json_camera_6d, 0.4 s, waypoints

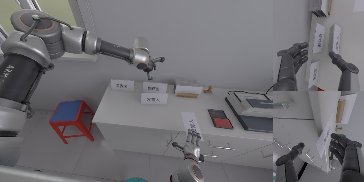R 334 290 624, 46 -26 85, 14 -93 -35, 73, tips 0 -50 145, 23 42 146, 0 40 146, -23 39 146. L 99 -114 674, 33 36 87, -5 93 -37, 59, tips 0 39 145, 23 -38 147, 0 -38 147, -23 -38 146. Base. Camera 645, 0 -70 -71
{"right": {"position": [0.334, 0.290, 0.624], "rotation": [-0.877, -0.278, 0.392, 0.136, -0.925, -0.354], "gripper": 0.073, "thumb": [0.000, -0.050, 0.145], "index": [0.023, 0.042, 0.146], "middle": [0.000, 0.040, 0.146], "ring": [-0.023, 0.039, 0.146]}, "left": {"position": [0.099, -0.114, 0.674], "rotation": [0.942, -0.082, -0.326, -0.047, 0.929, -0.368], "gripper": 0.059, "thumb": [0.000, 0.039, 0.145], "index": [0.023, -0.038, 0.147], "middle": [0.000, -0.038, 0.147], "ring": [-0.023, -0.038, 0.146]}, "base": [0.000, 0.000, 0.000]}

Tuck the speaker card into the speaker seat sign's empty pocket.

{"right": {"position": [0.332, 0.288, 0.625], "rotation": [-0.798, -0.385, 0.464, 0.087, -0.835, -0.543], "gripper": 0.057, "thumb": [0.000, -0.042, 0.145], "index": [0.023, 0.034, 0.146], "middle": [0.000, 0.032, 0.146], "ring": [-0.023, 0.032, 0.146]}, "left": {"position": [0.099, -0.113, 0.675], "rotation": [0.942, -0.081, -0.326, -0.047, 0.929, -0.368], "gripper": 0.061, "thumb": [0.000, 0.040, 0.145], "index": [0.023, -0.038, 0.146], "middle": [0.000, -0.038, 0.146], "ring": [-0.023, -0.038, 0.146]}, "base": [0.000, 0.001, 0.000]}
